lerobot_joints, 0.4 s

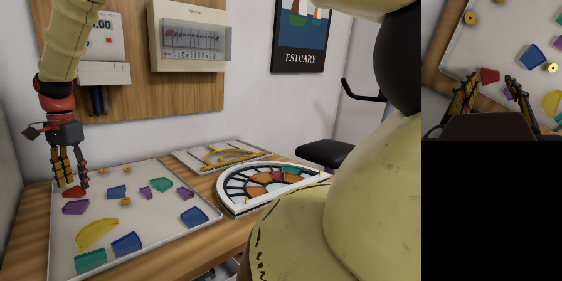R joints -2 47 24 59 0 50 76, 767 22 52, -1 -1 -100, -96 -27 1, 66. Torso joints 292. Base. Camera 92 251 361, 57 -76 -30, -80 -60 0
{"j1.pos": -1.7, "j2.pos": 47.3, "j3.pos": 23.6, "j4.pos": 59.0, "j5.pos": -0.3, "j6.pos": 50.5, "j7.pos": 76.0, "grip.pos": 50, "t1.pos": 292.3, "forward.pos": 0.0, "left.pos": 0.0, "turn_left.pos": 0.0}

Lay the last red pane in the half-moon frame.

{"j1.pos": -1.9, "j2.pos": 47.6, "j3.pos": 23.6, "j4.pos": 58.7, "j5.pos": 0.0, "j6.pos": 49.9, "j7.pos": 75.7, "grip.pos": 50, "t1.pos": 292.3, "forward.pos": 0.0, "left.pos": 0.0, "turn_left.pos": 0.0}
